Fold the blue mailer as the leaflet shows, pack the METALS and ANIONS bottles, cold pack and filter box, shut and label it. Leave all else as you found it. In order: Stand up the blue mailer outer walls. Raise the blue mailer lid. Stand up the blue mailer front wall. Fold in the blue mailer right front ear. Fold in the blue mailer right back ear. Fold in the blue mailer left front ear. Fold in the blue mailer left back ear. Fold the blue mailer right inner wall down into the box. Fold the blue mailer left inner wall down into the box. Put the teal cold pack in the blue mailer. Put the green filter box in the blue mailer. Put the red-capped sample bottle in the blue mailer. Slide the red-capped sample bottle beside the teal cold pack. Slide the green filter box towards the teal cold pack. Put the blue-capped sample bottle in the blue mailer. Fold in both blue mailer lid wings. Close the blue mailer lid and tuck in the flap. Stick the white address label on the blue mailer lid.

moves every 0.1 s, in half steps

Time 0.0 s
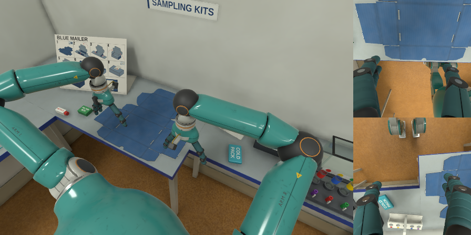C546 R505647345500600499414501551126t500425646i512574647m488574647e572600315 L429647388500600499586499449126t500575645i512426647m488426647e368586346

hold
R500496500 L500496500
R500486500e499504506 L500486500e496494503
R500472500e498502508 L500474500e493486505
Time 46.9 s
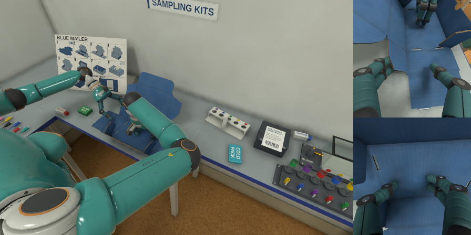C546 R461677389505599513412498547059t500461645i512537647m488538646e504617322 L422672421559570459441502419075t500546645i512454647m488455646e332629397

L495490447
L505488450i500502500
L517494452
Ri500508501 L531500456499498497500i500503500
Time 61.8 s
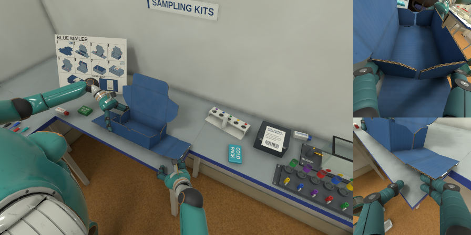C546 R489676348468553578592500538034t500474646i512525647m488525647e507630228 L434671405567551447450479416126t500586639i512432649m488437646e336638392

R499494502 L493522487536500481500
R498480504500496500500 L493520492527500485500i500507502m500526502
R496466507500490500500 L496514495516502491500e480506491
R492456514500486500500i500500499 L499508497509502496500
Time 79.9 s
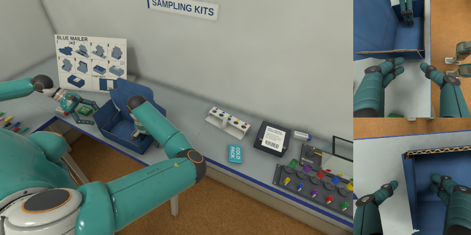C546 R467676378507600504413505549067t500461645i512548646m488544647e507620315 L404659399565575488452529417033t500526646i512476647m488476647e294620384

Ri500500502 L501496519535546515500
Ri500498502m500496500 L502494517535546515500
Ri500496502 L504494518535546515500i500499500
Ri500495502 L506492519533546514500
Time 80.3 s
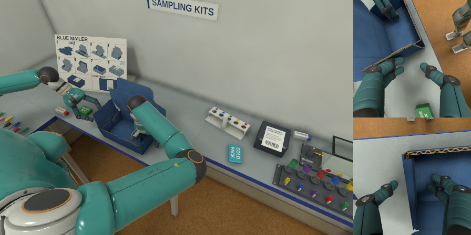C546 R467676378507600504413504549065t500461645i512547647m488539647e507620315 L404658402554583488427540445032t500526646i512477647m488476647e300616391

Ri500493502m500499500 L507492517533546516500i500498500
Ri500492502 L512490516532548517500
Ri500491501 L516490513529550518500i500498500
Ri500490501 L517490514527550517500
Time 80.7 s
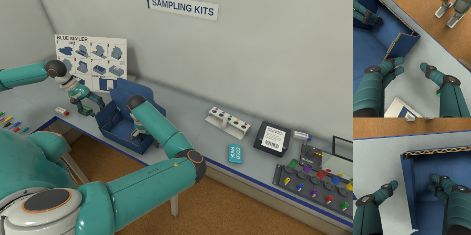C546 R467676378507600504413504549064t500461645i512546647m488538647e507620315 L406656406538592492408537491033t500526646i512476647m488476647e310612397

Ri500488501 L520490513527552517500i500498500
Ri500487501 L522488510527552517500
Ri500486500 L523488508527550517500
Ri500485500 L524490506526546519500
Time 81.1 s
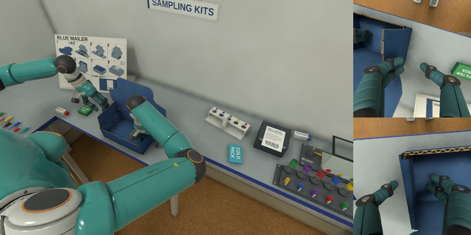C546 R466676378507600504413504549063t500461645i512544647m488538647e507620315 L410653409524597500409523533033t500526646i512475646m488476647e321609403

Ri500485500 L526490503523538517500
Ri500485500 L531492494515524510500
Ri500485500 L535494487508512507500
Ri500486500 L535496485
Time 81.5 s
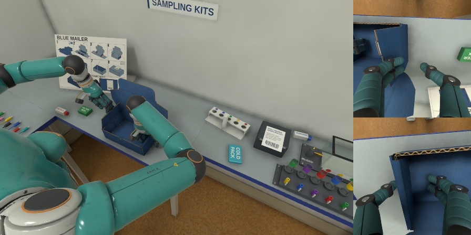C546 R467676378507600504413504549060t500461645i512538646m488538647e507620316 L415652408517598506414512549033t500526646i512475646m488476647e332607406

L536498483i500499500
L535502483497500494500
Ri500496501 L532510483493500485500
Ri500498501 L526520487485500473500
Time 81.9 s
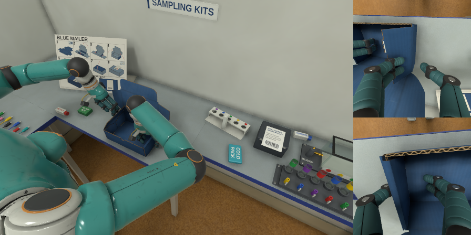C546 R467677378508600504413505549056t500461645i512531646m488537647e507620316 L423653403525597502415520549032t500526646i512477646m488476647e336609406

Ri500501502 L520528488480500466500
Ri500502502 L514528492482500470500
Ri500504502m500501500 L511522492487500477500i500496502
Ri500506502 L507512495493500487500i500495502
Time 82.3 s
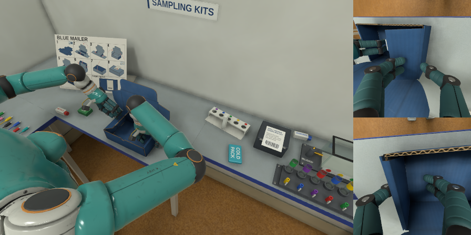C546 R467677378508600504413505549056t500461645i512531646m488537647e507620316 L426658401544589491422543545032t500526646i512477646m488476647e328617402

Ri500507502 L503504499
Ri500509503 Li500495502
Ri500510503 Li500495502
Ri500511503
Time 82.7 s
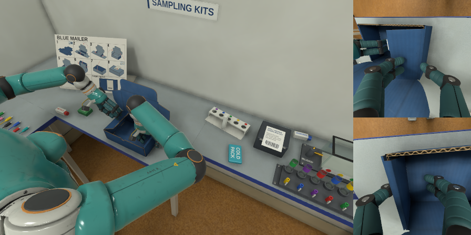C546 R467676378508600503413506549057t500461645i512532646m488538647e507620316 L426658401544589490422544545033t500526646i512476647m488476647e327618402

Ri500512503 L502504501i500495501
Ri500513502 L501510498499498497500
Ri500515502 L500518496497498496500
Ri500516502 L501524494497496496500
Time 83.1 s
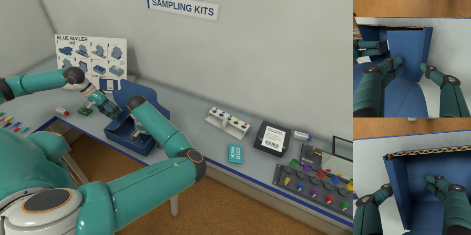C546 R468676377508600503413506549058t500461645i512533646m488538647e507620316 L426660400546588490423546544035t500526646i512472647m488476647e326619401

Ri500516502 L501528494499496502500i500498500
Ri500517502 L505528491504498514500i500500499
Ri500518502 L508528490510500528500i500502500
Ri500519502 L509528491515502540500t500499499i500503500
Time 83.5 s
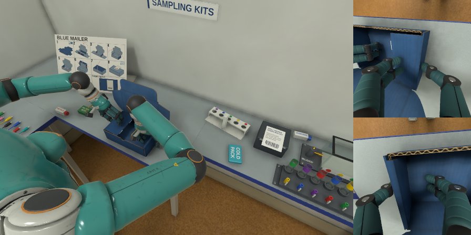C546 R468676377508600503413506549058t500461645i512534646m488538647e507620316 L426665399537593494418536544036t500527646i512471647m488475647e331620401

Ri500520502 L511530492515502547500i500503500
Ri500521502 L509532496512502545500i500503500
Ri500521502 L505534498508500536500t500499500i500502500
Ri500522502 L503528499505500523500t500495499i500503499m500504499
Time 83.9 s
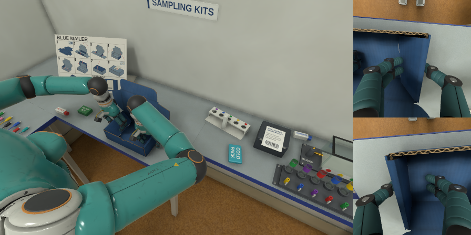C546 R468676377508600503413506549058t500461645i512535646m488538647e507620315 L427672398505600503412503547037t500528646i512474647m488475647e349618403

Ri500523501 L502520501502500513500t500491498i500505499m500507499
Lt500488497i500506498m500508498
Ri500524501 Lt500490498i500504499m500505499
Ri500525501 Lt500494499i500501500m500501500
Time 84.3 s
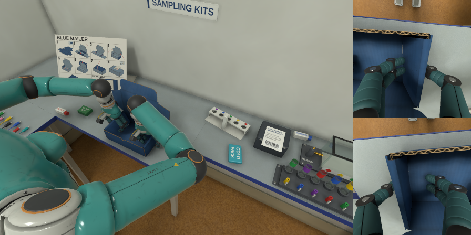C546 R468676377508600503413506549058t500461645i512535646m488538647e507620315 L427673399502600503412500547030t500525645i512478646m488479646e352618403

Lt500497499i500499500m500499500
R496514500i500526501 Lt500494498i500501499m500502499
R495504502500498500500i500527500 L502504501t500487496i500507498m500508498
R492486502502496501500i500526500 L499502502t500481494i500511497m500512497
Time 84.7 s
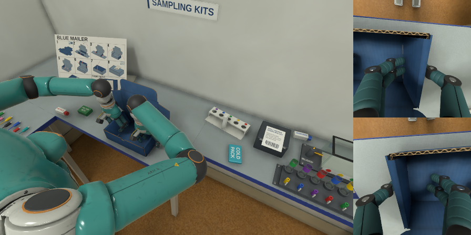C546 R467676377507600503412505548067t500461645i512553648m488538647e507620315 L427674399502600503412500547025t500522644i512480645m488480646e352618403

R492458502502496501500 L499502502t500482494m500511497
R496430500503496504500i500489500 L496498503t500486495i500511497m500513496
R497422496502498508500i500479500 L495500502i500512497m500514496
R499426493503508515500i500480500 L495502502499500502500t500487496
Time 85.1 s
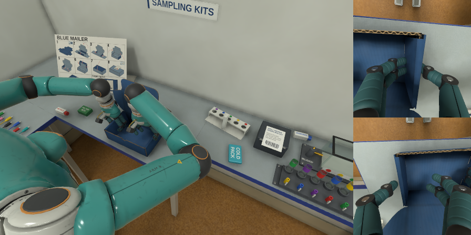C546 R466661377503600506411500547063t500461645i512546647m488538647e510614316 L426673399502600503412500547019t500518643i512482645m488483645e351618403

R499444486503520527500 L494502503
R496464477504532539500i500495500 L494502503t500485495
R490478472504542548500e530524432 L495502502
R486488472503546552500 L496502500t500484494i500512496m500514495
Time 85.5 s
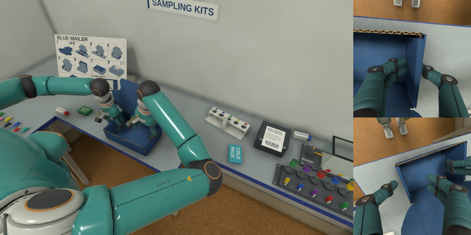C546 R464652372475596513431473567060t500461645i512539647m488538647e516615306 L425673400501600503412500547018t500518644i512483645m488483646e350618403

R482494474501546553500 L496502500
R477498476495544554500 L497502501
R468504476488542555500
R462510477481540556500
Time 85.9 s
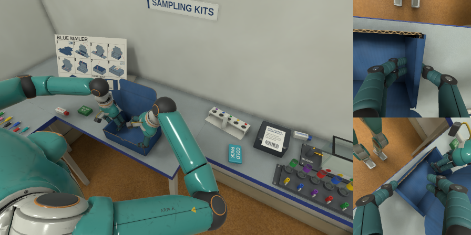C546 R457652367444580521473458586060t500461645i512538647m488538647e517626290 L424673400501600503412500547018t500518644i512483645m488483646e349618404

R459510480476538556500
R460510481476538556500
R459508482477538554500
R463506484480534548500 Lt500485494i500512496m500514495
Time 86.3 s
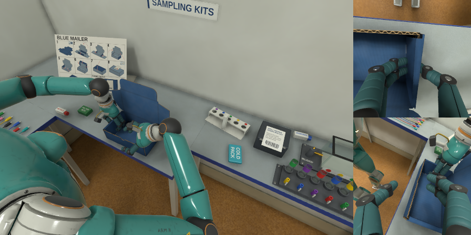C546 R449653364424559528510469595060t500461645i512538647m488538647e512637278 L424673400501600503412500547015t500516644i512484645m488485646e349618404

R474504488485524535500
R483502493490514522500
R492502498497506510500
R498502499501502503500
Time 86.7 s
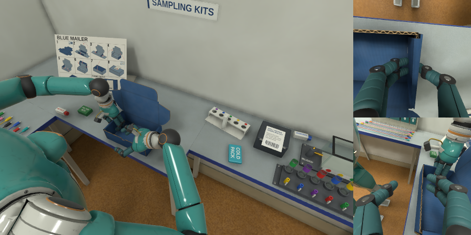C546 R444653362418547534528480594060t500461645i512538647m488538647e509643272 L424673400501600503412500547011t500515644i512486645m488487645e349618403

Lt500486494i500511496m500513495
hold
R500500500
Rt500498500i500501499m500502500
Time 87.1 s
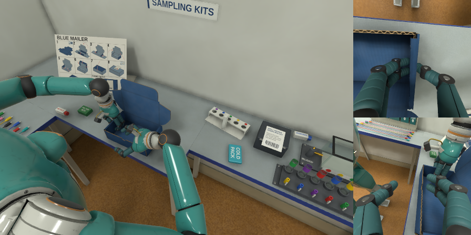C546 R444653362418546534528480594060t500461645i512538647m488538647e509643271 L424674400501600503412500547006t500512643i512489644m488489645e349618403

R489500503496502507500t500490500i500510499m500510500
R471500507493504517500t500482500i500518500m500518500
R447500514488508530500t500475500i500524500m500524500 Lt500488496i500509497m500511496
R425498520484512546500t500473500i500526500m500526500
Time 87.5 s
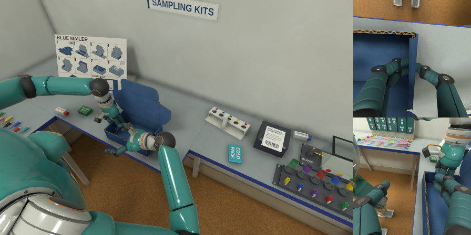C546 R435652365413534535535492593103t500439646i512559647m488559647e504647273 L424674400501600503412500547004t500511643i512489644m488490645e349618403

R416498525482512554500t500474496i500527495m500527495
R415498526480512553500t500483495m500518494 Lt500488495i500511496m500513495
R421502527484512541500t500494497
R433510527489508528500t500496498i500504498
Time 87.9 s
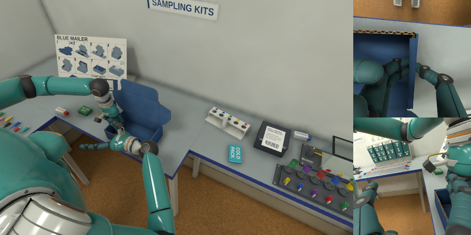C546 R419651370409509540541515590126t500419642i512581643m488581643e488659275 L424674400501600503412500547004t500511644i512490645m488490645e349618404

R450518521494504515500 Lt500486494i500512495
R465524515499502506500t500498499
R481526510 L500504500
R493526505 L500508500
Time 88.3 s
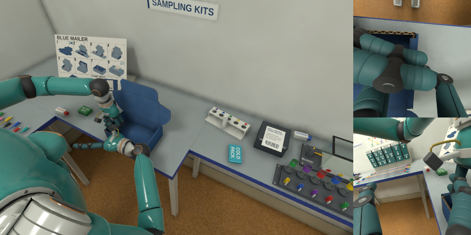C546 R411656374409503541541520589126t500417641i512582642m488582642e480663277 L424674400501600503412500547004t500511644i512490645m488490645e349618403

R500526500 L500510500
R501530498m500501500 L500514500
R500532500 L500516500
R500532500 L500516500
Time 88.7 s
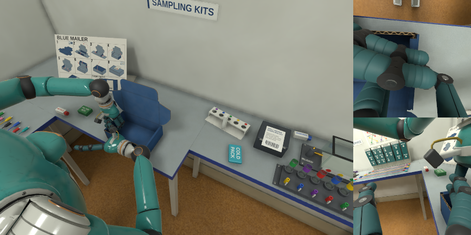C546 R411658374409502542542515590126t500417641i512582642m488580643e478664277 L424674400502600503412500547004t500511644i512490645m488490645e349618403

R501530498m500503499 L500516500
hold
Rm500504498
R502526501m500504498
Rt500503501i500497501m500501500 Lt500488495i500510496m500512495
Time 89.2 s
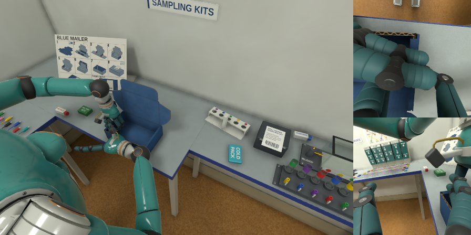C546 R411658374409502542542513590126t500417641i512582642m488580643e478664276 L424675400502600503412500547004t500511644i512490644m488490645e349618403

R503518499t500511505i500489505m500491504 Lt500494498i500505498m500505498
R505506498t500512504i500488504m500489503 L500512500t500501500i500499500m500499500
R515490493484494505500t500509503i500490503m500488503 L500508500500498500500t500501500i500498500m500498500
R529472484t500505501i500489501m500491502 L500502500t500502500i500497500m500497500
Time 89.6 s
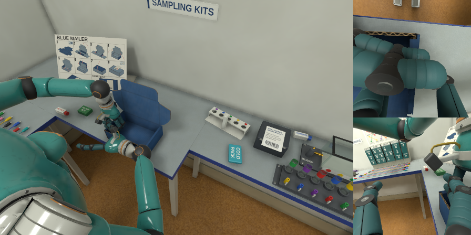C546 R412657373409504541541516590126t500428645i512571646m488573645e480663276 L425676400501600503411500546007t500513644i512488645m488489645e349619403

R551460473489496499500i500487500m500489501 L503494499500498500500t500503500i500496500m500496500
R572462464490496492500t500503500i500488500m500486501 L504492497t500511500i500490501m500489501
R580470462489494483500t500509500i500488500m500487500 L502482496500498500500t500516501i500485502m500484501
R582474463490492476500t500510500i500488500m500488500 L501468498i500486502m500486501
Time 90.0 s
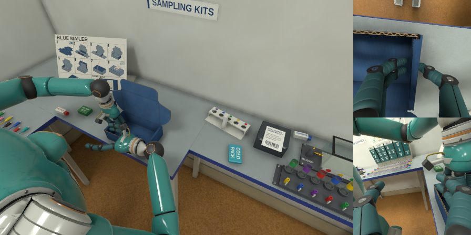C546 R426650366408513538540520590106t500434646i512556647m488557647e493657272 L425674399501600503411500545027t500523645i512479646m488479646e350618403

R582478472499490465500t500510500i500490500m500488500 L498448499503500499500t500508501i500491501
R580486482510486457500t500508500i500495500m500494500 L497432496504500497500
R580490491521480450500t500508500i500497500m500495500 L487426499503496495500i500498500m500498500
R580492496525478445500t500509500m500497500 L469432503499490493500t500501500
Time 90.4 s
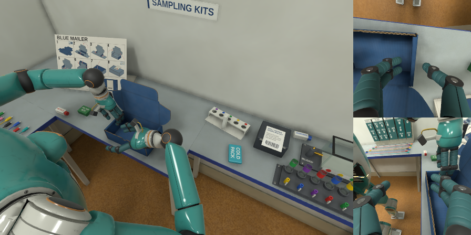C546 R444647361413539530534502594085t500445646i512547647m488548646e509643273 L424659399504600506410501544043t500531646i512471647m488471646e348612406

R578492499527478442500t500500499i500498500m500498500 L442442509498482487500
R575494500529476443500t500506500i500492500m500492500 L421452516496476482500
R576494498529476443500t500503500i500499500m500499500 L408458518496472477500
R574494497527476442500t500505500i500498500m500498500 L408460518495472477500
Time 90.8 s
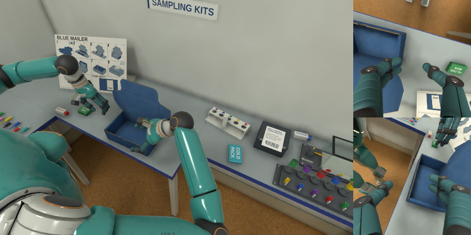C546 R462646361432567529510470595074t500451646i512542647m488542646e518629275 L408647402516599506405514528044t500531646i512470647m488470646e326607405

R571492495524472444500i500503500m500503500 L426468514494476481500
R569492495520468447500 L447478510497484489500
R565494494515464447500 L472490505498492495500
R561494492511460447500 L492496502499496497500
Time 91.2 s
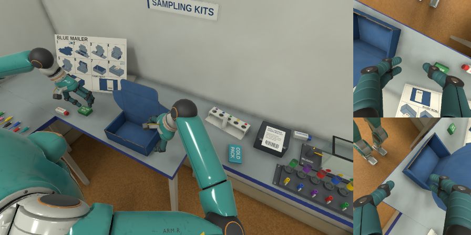C546 R477644360454584528478458588074t500453645i512544647m488545646e524618276 L397642404525597506404524515044t500531646i512470647m488470646e309603400

R558492491507460449500
R556492490506460451500 L500502500
R546494491505468457500
R532496495505478471500
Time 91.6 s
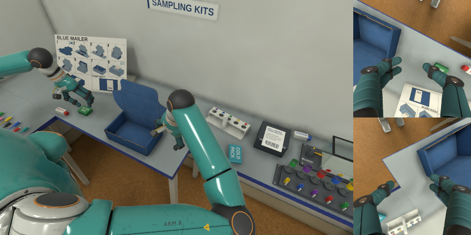C546 R491643358483596524436471571074t500453645i512545647m488545646e526609277 L396642404526596506404525514044t500531646i512470647m488470646e308603399

R518498496502488483500
hold
hold
R511510513498496499500t500502500i500499500m500499500 L496504507502512501500t500502500i500498500m500498500
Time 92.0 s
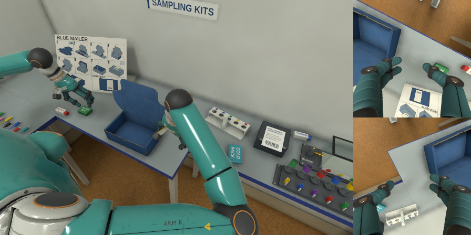C546 R493642357489596524430475567074t500453645i512545647m488545646e527608277 L396642404526596506404525514044t500531646i512470647m488470646e308603399

R527518526499490497500t500503500i500498500m500497500 L491510513504524502500t500509500i500491500m500491500
R547526535498486495500t500501500i500499500m500499500 L484516521505540503500
R567530539498482492500 L477522529508554502500
R585522528497480489500 L475524534510562503500
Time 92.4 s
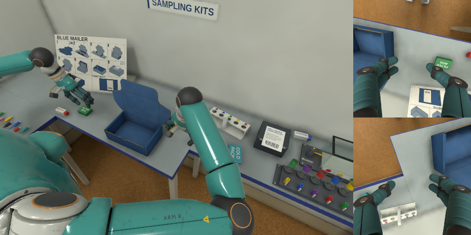C546 R501647363490597522424478561071t500455645i512544647m488544646e526609281 L394644407526597503410523537059t500539646i512463647m488463646e305602398

R596510512497478489500 L475524534511564504500
R603504499497478489500 L476524532511566504500
R605504496497478489500 L476524532511566504500
R604502498497478489500 L477524533511566504500
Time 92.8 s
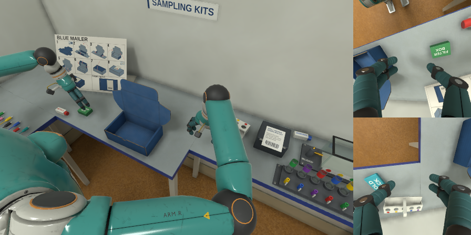C546 R523649365494598518414486548071t500455645i512544647m488544646e527605281 L388650415524597498438517577061t500540646i512462647m488461646e303602396

R604502498497478489500 L475526534511566504500
R599508497497478489500 L476526532510566503500
R593520496497480489500 L476524532510564503500
R583542498497480489500 L477524533511566504500
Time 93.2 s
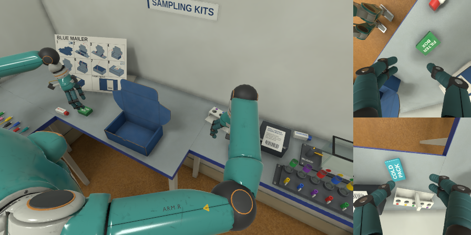C546 R546650365498599515406493534071t500455645i512544647m488544646e527603285 L383655422521598494482510598061t500540646i512462647m488461646e303603396

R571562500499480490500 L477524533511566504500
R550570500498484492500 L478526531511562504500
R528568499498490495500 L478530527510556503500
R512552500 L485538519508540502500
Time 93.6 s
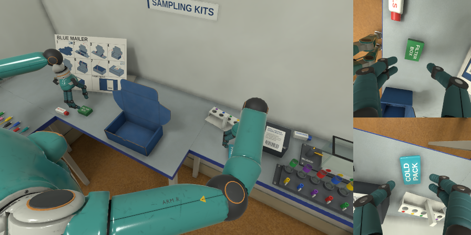C546 R560665364502599513402499520071t500455645i512544647m488544646e524607290 L377661430515599493534502594061t500540646i512462647m488461646e304604397

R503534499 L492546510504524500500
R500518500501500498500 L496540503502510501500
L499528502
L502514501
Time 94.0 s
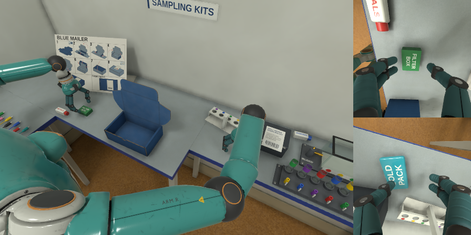C546 R560670364503599514402500520071t500455645i512544647m488544646e524609290 L376670431513599493544500590061t500540646i512462647m488461646e305608396

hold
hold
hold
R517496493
